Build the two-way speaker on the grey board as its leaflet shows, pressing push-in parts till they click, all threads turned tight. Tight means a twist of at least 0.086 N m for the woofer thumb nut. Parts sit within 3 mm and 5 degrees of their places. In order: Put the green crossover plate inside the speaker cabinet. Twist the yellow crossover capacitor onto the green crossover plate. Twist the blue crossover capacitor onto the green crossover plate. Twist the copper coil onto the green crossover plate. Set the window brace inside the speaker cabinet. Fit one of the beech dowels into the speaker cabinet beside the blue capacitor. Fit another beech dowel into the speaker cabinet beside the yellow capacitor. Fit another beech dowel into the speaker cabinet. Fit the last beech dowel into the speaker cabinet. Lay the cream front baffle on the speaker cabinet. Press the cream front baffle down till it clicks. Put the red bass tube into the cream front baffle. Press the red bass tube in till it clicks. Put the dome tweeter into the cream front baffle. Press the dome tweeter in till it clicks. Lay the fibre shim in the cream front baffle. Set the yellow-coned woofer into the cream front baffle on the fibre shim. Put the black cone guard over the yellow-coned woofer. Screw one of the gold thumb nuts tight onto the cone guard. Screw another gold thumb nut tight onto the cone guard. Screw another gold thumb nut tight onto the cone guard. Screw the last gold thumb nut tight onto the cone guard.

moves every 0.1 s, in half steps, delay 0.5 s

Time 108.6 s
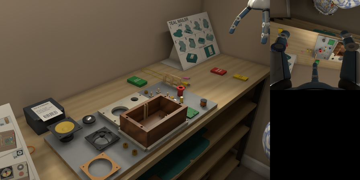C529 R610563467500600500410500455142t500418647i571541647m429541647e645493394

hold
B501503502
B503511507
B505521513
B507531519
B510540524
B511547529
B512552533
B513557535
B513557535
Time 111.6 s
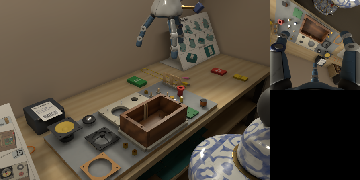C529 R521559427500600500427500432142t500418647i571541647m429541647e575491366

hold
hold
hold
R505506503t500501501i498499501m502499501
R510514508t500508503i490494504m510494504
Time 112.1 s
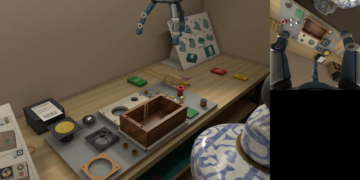C529 R522551427500600500427500432142t500418647i571541647m429541647e575481366

R515522513t500504500i497498500m503498500
R518530514t500513503i483490505m517490505
R520536516t500497498i504502498m496502498
R523538517t500500498i501501497m499501497
R523536519t500498497i505503496m495503496
R523536519t500503499
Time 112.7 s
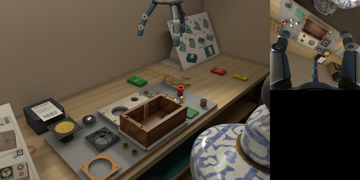C529 R523552427500600500427500432142t500420648i568539648m432539648e575481366

R523536517t500505500i497499499m503499499
R525536517t500509501i491495502m509495502
R525536517t500522502i473484503m527484503
R523538517t500502500i498499500m502499500
R523538517500498500500t500497499i501501498m499501498
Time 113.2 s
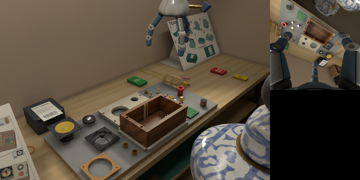C529 R528562432500600500427500432132t500425647i564537647m436537647e575481368

R523536519t500492498i506503497m494503497
R523536519t500500499
R523536517t500506499i497498499m503498499
R523536517t500513500i489494500m511494500
R523538517t500522499i476486498m524486498
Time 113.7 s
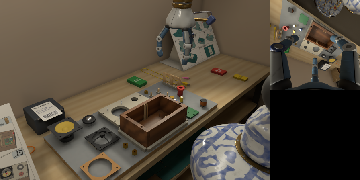C529 R535573437500600500427500432102t500439648i550529649m450529649e572482371

R523536517t500502500i498499500m502499500
R525538517t500497500i503502500m497501500
R525538519t500494500
R523536519t500501500i501500500m499500500
R521536518t500505500i498499500
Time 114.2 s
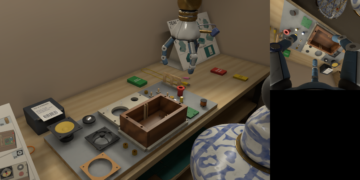C529 R542584442500600499427499431095t500443647i548527647m452528647e569483377

R523536517t500509500i488493499m512493499
R522534515t500523497i471484493m529484493
R520532514t500503500i498499500m502499500
R513524511
R510514508
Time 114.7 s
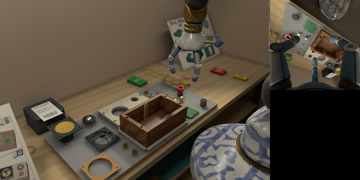C529 R548594447500600499427499431090t500446646i545526647m455526647e565486383

R505506503
hold
Rm499501500
hold
R500502500
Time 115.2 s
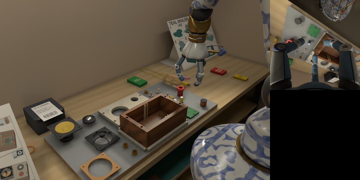C529 R553602451500600499427499431071t500455646i537521646m463521646e563488389

R500514500
R500530502
R502554501
R502572501e473526542
R502582501
R502582501
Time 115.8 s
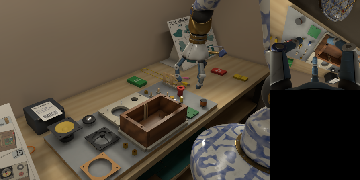C529 R553604451500600500427500431078t500453647i540523646m460523646e563489390

R502574501
R502560500
R500542500
R500528500
R500514500
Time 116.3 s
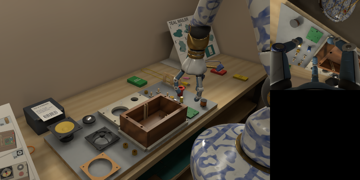C529 R554622451500600499427499431078t500453647i540523646m459523646e557497403

hold
hold
hold
hold
hold
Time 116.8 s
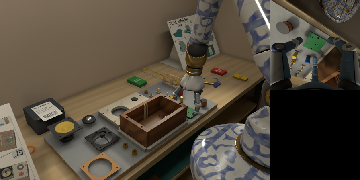C529 R554635452500600500427500431078t500453647i540523646m459523646e556503410

R500502500
R500506500
R500508500
R500510500
R500510500
R500510500
R500510500
R500510500500502500500
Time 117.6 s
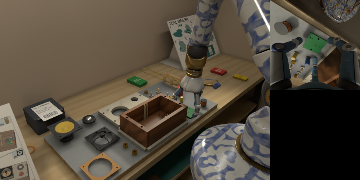C529 R554635452500600500427500431078t500453647i540523646m459523646e556503410

R500510500
R500508500
R500510500
R500500500
hold
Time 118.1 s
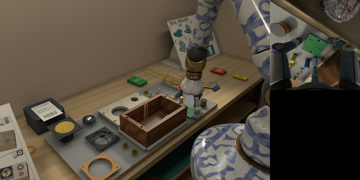C529 R554639452500600500427500431078t500453647i540523646m459523646e555505413

hold
hold
hold
hold
Rt500503500i498499500m502499500
